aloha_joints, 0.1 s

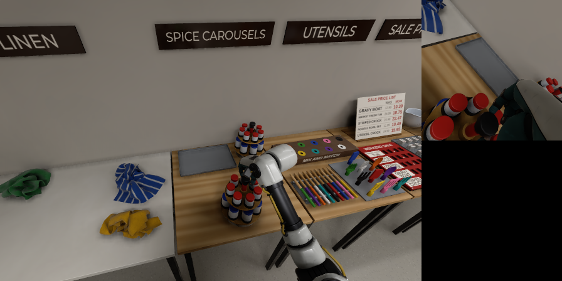R joints 11 22 119 27 -91 0, 464 -290 233, 0 -1 -100, 98 21 0, 24, tips 15 19 125, 15 74 125, 6 43 73, -10 41 64, -22 40 58. Torso joints 446. Base. Head -16 38. Camera 74 -29 781, 76 -22 -62, -28 -96 0
[0.200, 0.390, 2.078, 0.469, -1.588, 0.009, 0.26, 0.015, 0.019, 0.125, 0.015, 0.074, 0.125, 0.006, 0.043, 0.073, -0.010, 0.041, 0.064, -0.022, 0.040, 0.058, 0.446, 0.000, 0.000, 0.000, -0.283, 0.664]

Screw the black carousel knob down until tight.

[0.257, 0.564, 1.973, 0.934, -1.563, -0.375, 0.24, 0.015, 0.021, 0.124, 0.015, 0.074, 0.125, 0.006, 0.043, 0.074, -0.010, 0.041, 0.065, -0.021, 0.039, 0.059, 0.446, 0.000, 0.000, 0.000, -0.286, 0.665]
